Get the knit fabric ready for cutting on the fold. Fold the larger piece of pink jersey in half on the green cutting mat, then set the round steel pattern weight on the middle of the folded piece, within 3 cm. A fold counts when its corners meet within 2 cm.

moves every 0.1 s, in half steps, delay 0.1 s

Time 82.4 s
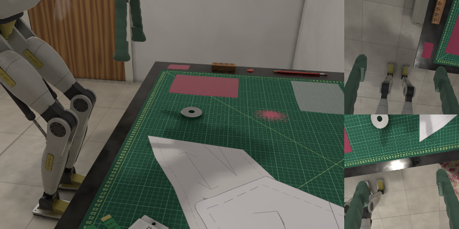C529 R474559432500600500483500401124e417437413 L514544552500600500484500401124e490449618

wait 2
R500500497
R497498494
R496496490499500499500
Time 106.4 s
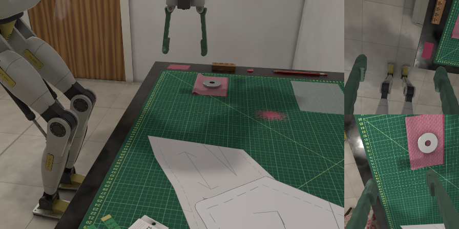C529 R506574474500600500599500484091e453468434 L514544552500600500484500401124e490449618

done
